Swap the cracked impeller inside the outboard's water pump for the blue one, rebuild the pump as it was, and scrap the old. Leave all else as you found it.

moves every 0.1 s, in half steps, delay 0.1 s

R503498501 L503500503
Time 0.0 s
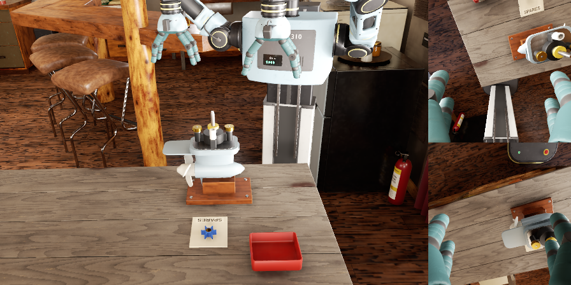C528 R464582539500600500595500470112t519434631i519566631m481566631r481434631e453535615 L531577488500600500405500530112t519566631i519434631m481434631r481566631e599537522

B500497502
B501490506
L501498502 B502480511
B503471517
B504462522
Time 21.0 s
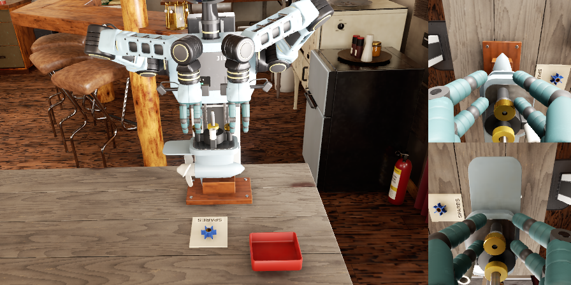C528 R479620498500600500503500600028t519478631i519522631m481521631r481475631e412566538 L512620498500600500498500400028t519522631i519478631m481478631r481524632e570552547

Rr500502500
L496498502r500500499
hold
Lr500501500
hold
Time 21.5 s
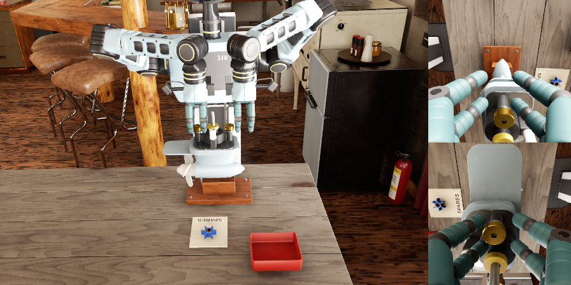C528 R481620498500600500502500600028t519478631i519522631m481522631r481478631e415566537 L514620498500600500498500400028t519522631i519478631m481478631r481522631e572552547

hold
R501498502 L502498504
L501498502
hold
hold
hold
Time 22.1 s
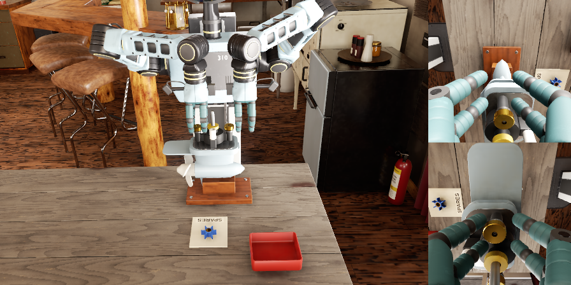C528 R481620498500600500502500600028t519478631i519522631m481522631r481478631e415566537 L514620498500600500498500400028t519522631i519478631m481478631r481523631e572552547

R498500477 L499500474
R495498454 L495498454
R476500467e501502497 L476500467
R456500495 L456500495
R438498504 L438498504
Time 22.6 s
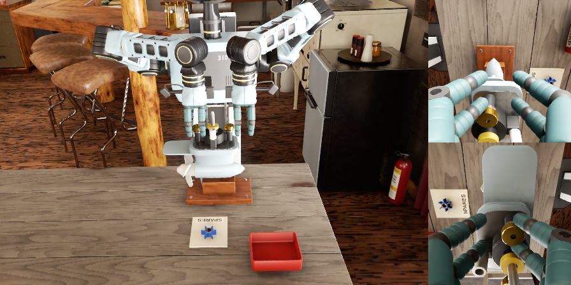C528 R480620493500600500502500600029t519478631i519523631m481523631r481478631e416567536 L513620492500600501498501400028t519522631i519478631m481478631r481523631e569554544

R428498500 L431496502
R438500528m500493499 L436498529m500504500
R465504559m500490498 L465502559m500509499
R514502555m500494499 L515500553m500507499
R552496527m500499500 L554496526m500502499
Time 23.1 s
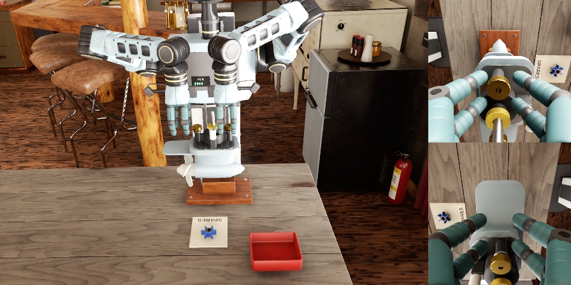C528 R468621498501600499502500600028t519478631i519522631m481522631r481478631e406567540 L502620498501600500498500400028t519522631i519478631m481477631r481523631e562553543

R571494512 L571496512e544496520
R569498508 L569500508m500499500e544498520
R554500478 L551500477r500490499
R526496445r500509498 L525496443r500490499
R484498450r500505499 L486498449r500496500
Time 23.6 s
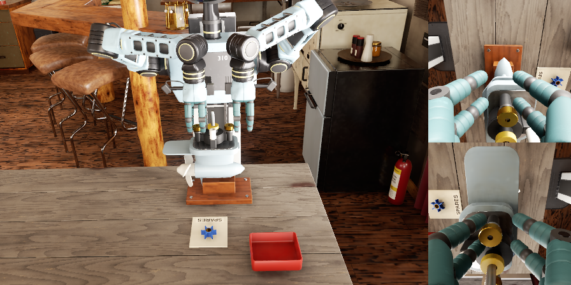C528 R481620499500600500502500600028t519478631i519522631m481522631r481476632e413566538 L514620498499600500498500400028t519522631i519478631m481478631r481523631e572552548

R451502478r500501500 L453502479r500499500
R434502495 L434502495r500501500
R429498497 L432498500
R442500528m500492499e455494522 L442500528m500506499
R470502560m500490498 L470502560m500510499
